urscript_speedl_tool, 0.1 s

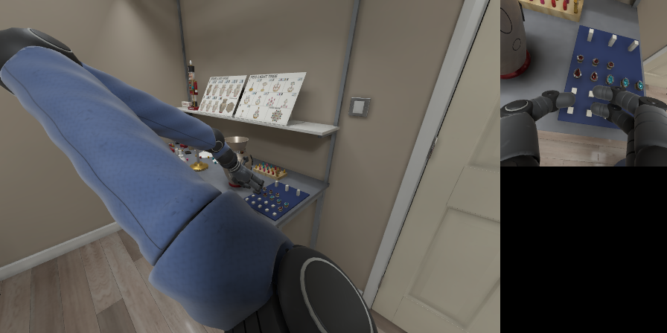R 15 461 825, 44 80 40, 77 -12 -62, 25, tips 0 -25 159, 15 23 161, -15 23 161. Base. Head -72 22. Camera 1284, 0 38 92, 100 0 0

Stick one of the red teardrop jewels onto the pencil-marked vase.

speedl(in_tool([-0.006, 0.213, 0.034, -0.06, -1.02, 0.17]), a=5)
rq_move(213)
set_thumb([0.000, 0.000, 0.000])
set_index([0.000, 0.000, 0.000])
set_middle([0.000, 0.000, 0.000])
set_base([0.000, 0.000, 0.00])
set_head([0.00, 0.00])
